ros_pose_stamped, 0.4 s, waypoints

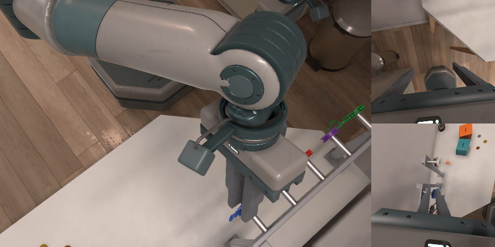R 852 -320 384, 37 -21 -91, -93 0 -37, 17. L 601 41 169, 0 0 -100, 0 -100 0, 128. Camera 834 -409 889, -25 19 -95, 63 78 -1
right_pose: {position: {x: 0.8520, y: -0.3199, z: 0.3843}, orientation: {x: -0.675, y: 0.705, z: -0.208, w: 0.060}}
right_gripper: {position: 0.0175}
left_pose: {position: {x: 0.6008, y: 0.0412, z: 0.1693}, orientation: {x: -1.000, y: 0.000, z: 0.001, w: 0.001}}
left_gripper: {position: 0.1280}

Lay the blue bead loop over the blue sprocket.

right_pose: {position: {x: 0.8467, y: -0.3199, z: 0.3862}, orientation: {x: -0.675, y: 0.706, z: -0.207, w: 0.064}}
right_gripper: {position: 0.0395}
left_pose: {position: {x: 0.6009, y: 0.0412, z: 0.1692}, orientation: {x: -1.000, y: 0.000, z: 0.000, w: 0.001}}
